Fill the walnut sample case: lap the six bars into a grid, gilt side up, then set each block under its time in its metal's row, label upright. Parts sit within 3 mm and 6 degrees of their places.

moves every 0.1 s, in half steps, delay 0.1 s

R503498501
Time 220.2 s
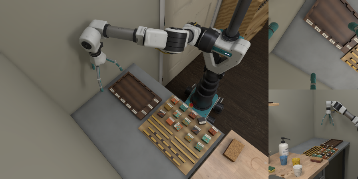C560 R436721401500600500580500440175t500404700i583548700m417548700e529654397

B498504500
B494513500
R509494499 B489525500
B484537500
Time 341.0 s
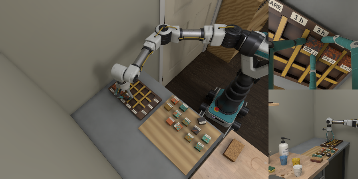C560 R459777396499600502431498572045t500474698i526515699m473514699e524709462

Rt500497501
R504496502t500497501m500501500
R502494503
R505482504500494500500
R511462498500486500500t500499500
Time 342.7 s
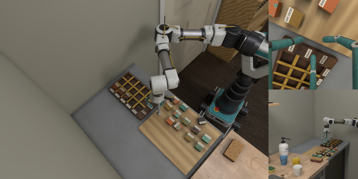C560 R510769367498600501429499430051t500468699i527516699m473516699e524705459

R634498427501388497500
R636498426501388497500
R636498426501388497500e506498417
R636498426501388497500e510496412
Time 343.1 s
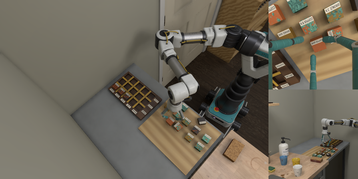C560 R532769354498600500487500401051t500468699i527516699m473516699e524705447

R630498428499390498500e514494412
R623496432499396498500
R608496442499408498500
R589498454501426497500
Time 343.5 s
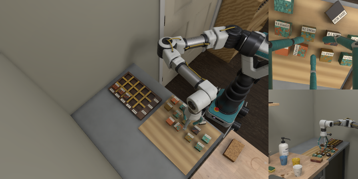C560 R554769342499600500549500413051t500468699i527516699m473516699e526704431

R562500467501448497500
R534500483
hold
hold
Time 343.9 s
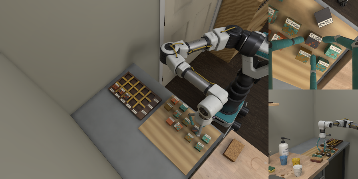C560 R564769336500600500572500430051t500468699i527516699m473516699e529704421

hold
R504518502t500498500i502501500m498502500
R506538501
R504546502m498501500
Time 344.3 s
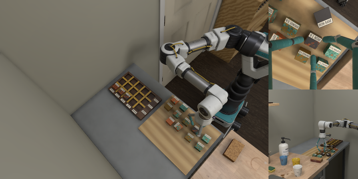C560 R564771337501600500572499430053t500467699i528516699m472517699e528705421

R502540499499500503500
R503528501
R503518501
R503510501
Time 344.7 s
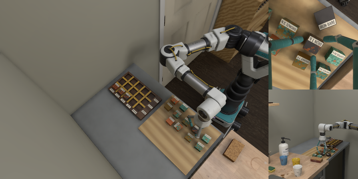C560 R564777336500600500572500430055t500466699i529517699m470517699e528708421

hold
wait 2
Rt500502500i498499500m502499500
Rt500508500i493496500m507496500
Rt500501500i499499500m501499500
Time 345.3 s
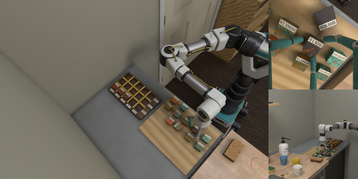C560 R564779336500600500572500430054t500467699i529517699m471517699e528709421

Rt500505499i494496499m507496499
Rt500508498i489494497m512493497
Rt500511497i486492496m514492496
Rt500508498m513494496
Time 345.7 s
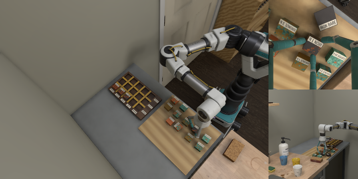C560 R564779336500600500572500430042t500474698i525513699m475513699e528709421

Ri487494497
R503492501i486495497m514495497
R503470501e499482506
R497446502t500505500e500470504
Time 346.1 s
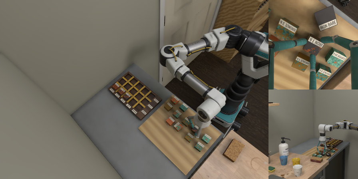C560 R564778337500600500572500430039t500476697i524512699m476512699e528709421

R465432520501500497500t500505499e491468534
R428434540500500496500
R391452556500502493500
R372472567
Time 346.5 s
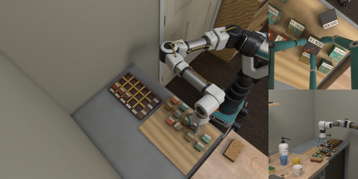C560 R559769339501600500572499431039t500476698i524512699m476513699e527704426

R365488571501502494500
R363494572501502494500i485496496m514496496e487510590
R362496573501502494500e491506582
R362496573500502496500e495504573
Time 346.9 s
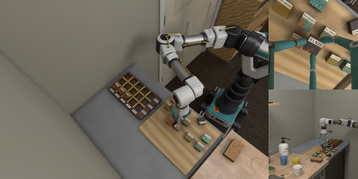C560 R536766351505600500571496430039t500476698i524512699m476513699e524706442

R362498573500502496500m515496496e497504562
R362498573500502496500t500504499
R362498573500502496500
R362496573502502496500i485496496
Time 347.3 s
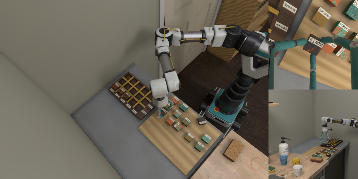C560 R512766363509600499570493429039t500476698i524513699m476513699e523706453

R362496573502502496500
R363496572501502497500e500500500
R371500569500500496500e499498484
R381502563501500497500e500498471
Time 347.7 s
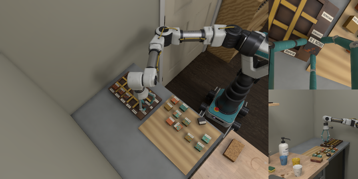C560 R488766376513599500569491428039t500476698i524513699m476513699e523707456

R408512550m516496496e499502469
R436520534500502500500
R465516520i484496496
Ri484497496m515496496
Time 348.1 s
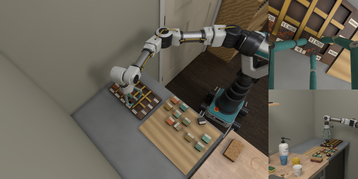C560 R471768385515599500568489428039t500476698i524513699m476513699e523707453

R499500503501500502500i485497496
Rm515497496
hold
Rt500503500i484496496m516496496
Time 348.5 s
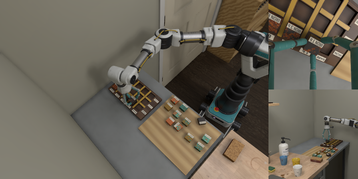C560 R468770386515599499568489428039t500476698i524513699m476513699e523707452

R504502502
R502514503497500499500
R501520502i485497496m515497496
R501520502
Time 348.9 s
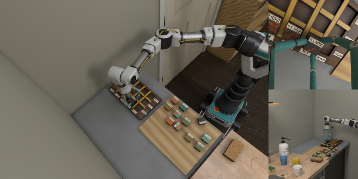C560 R468771386515599499568489428039t500476698i524513699m476513699e523708452

R500512500499500498500i484497496
R496506500m516496496
R496502500498500501500
R500502500i485497496m516497496
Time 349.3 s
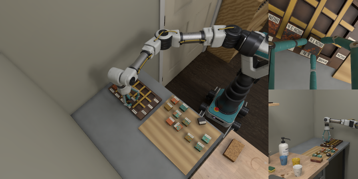C560 R468774386516599498568488428039t500476698i524513699m476514699e523709452

R506504501500500507500
R513508501501500516500t500502499m517496495
R516512502500498522500
R517512501500498522500m516496496
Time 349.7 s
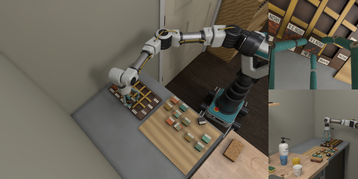C560 R467775386512599498569490428039t500477698i524514699m477514699e523710454

R514508500499500517500i484497496m515497496
Rt500502500
R506500501
Ri483497496
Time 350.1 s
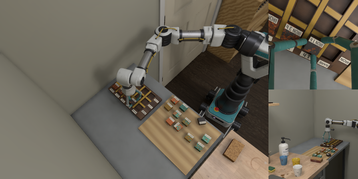C560 R469777386502600498569498428040t500477698i524514699m476514699e523711461

hold
hold
Rt500501500i492498499m508498499
Rt500499500i500499500m501500500
Ri501500500m499500500
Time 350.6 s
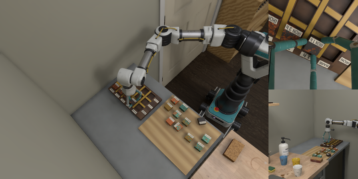C560 R468777386501600498569498428042t500476698i525514699m475514699e523711462

Rt500498500i501501500m499501500
Rt500498500i501502500m499501500
Rt500497500i502502500m498502500
hold
Rt500497500
R506496498i499500500m500499500
R509494496t500497501m501499500
R513482494
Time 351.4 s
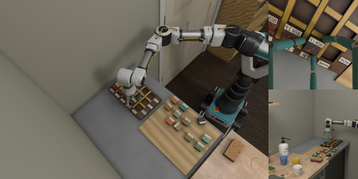C560 R469777386501600498569498428048t500472698i528516699m472516699e523711462

R519462492500502500500
R545450485500508500500t500499500i501500500m499501500
R585452473500516500500t500499500e503484515
R621466462501522502500t500499500
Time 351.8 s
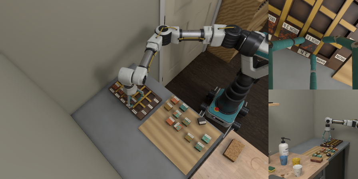C560 R472773385501600498568498427049t500469699i527516699m473516699e524710462

R641478456503524501500t500499500
R649490454502524499500
R648496452501524497500
R649498454501524497500e499496487
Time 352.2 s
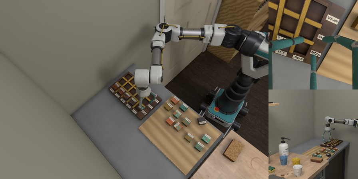C560 R493769377500600499558499419051t500468699i528516699m472516699e524708464

R650498452501524497500e498496478
R650498452502526499500e497494466
R649496454500526500500e498494456
R649496454500526500500e498494449
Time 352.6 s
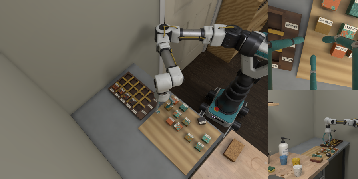C560 R518769369500600499546499411051t500468699i528516699m472516699e524708461

R649496454499524498500e500492441
R649498454501524497500e502490430
R648498452501524497500
R644498454502524499500
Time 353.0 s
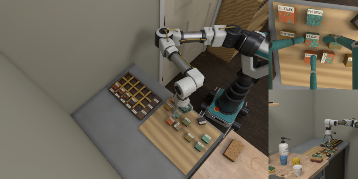C560 R542769361499600499532500405051t500468699i528516699m472516699e523706450

R639498457500524500500
R621498462500522500500
R599500469499518498500
R568500480e511492457
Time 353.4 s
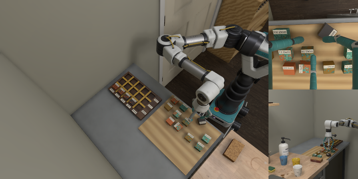C560 R566769353499600500519500402051t500468699i528516699m472516699e525704434

R538500489499506498500e506494480
hold
hold
hold
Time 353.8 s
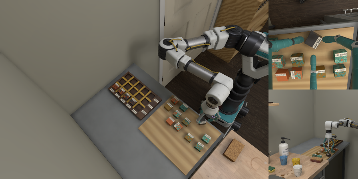C560 R574769350500600500513500401051t500468699i528516699m472516699e527703428

hold
R503518501t500498500i502501500m498501500
R503538501
R504546502
R503540501
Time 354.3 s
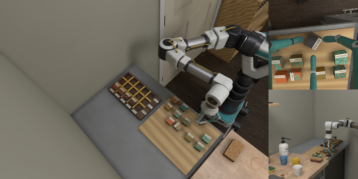C560 R574772350500600500513500401054t500467699i529517699m471517699e526704428

R503528501
R503520501
hold
R503504501
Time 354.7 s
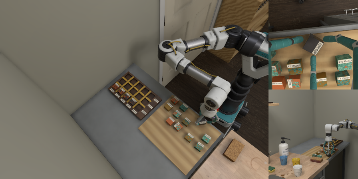C560 R574778350500600500513500401055t500466699i529517699m471517699e526708428

hold
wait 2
Rt500505500i496498500m504497500
Rt500510500i491495500m509494500
Rt500502500i496498500m504498500
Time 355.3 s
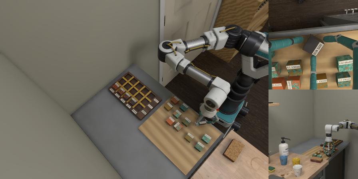C560 R574779350500600499513499401053t500468699i529516699m471517699e526708428

Rt500506499i491495498m509495498
Rt500508498i486492496m514493496
Rt500509498
Rt500507498i487494496
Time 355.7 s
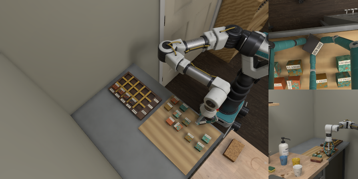C560 R574779350500600500513499401040t500475699i524513699m476513699e526708428

hold
R503482501
R503456501
R480436506503482501500
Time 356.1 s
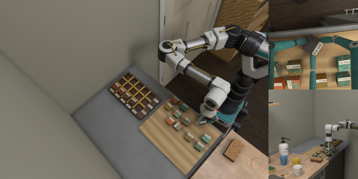C560 R574777350500600500513500401040t500475698i524512699m476513699e526708428

R439430516504450500500
R393442526506422498500
R361462535506406498500i486496496m514494496e486496578
R350482540508400497500
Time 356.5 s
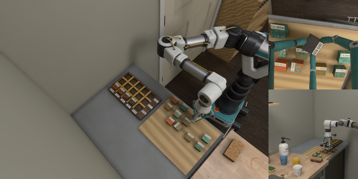C560 R562767353500600502542501409040t500475698i524512699m476513699e525704433

R344492542508396497500
R344496542507396496500
R343498540507394496500
R343496540506396494500e497508540
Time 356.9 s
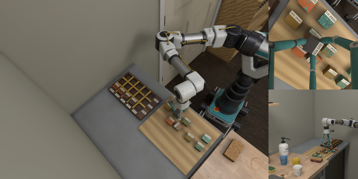C560 R535766360501600506586502449040t500476698i524513699m476513699e524706445

R345498541506394494500e498506523
R344498542507396493500e500500514
R345498541506394491500
R347498540506398491500
